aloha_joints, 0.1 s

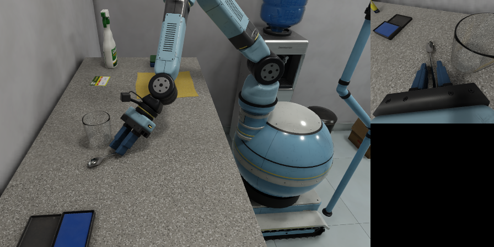R joints 0 42 49 114 46 -29 115, 769 458 20, 63 48 -61, 61 -79 0, 25. Camera 645 1060 526, -10 -81 -57, -99 10 4
[0.002, 0.726, 0.856, 1.981, 0.794, -0.505, 2.011, 0.27]

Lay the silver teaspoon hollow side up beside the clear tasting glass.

[0.001, 0.725, 0.856, 1.982, 0.797, -0.504, 2.010, 0.07]
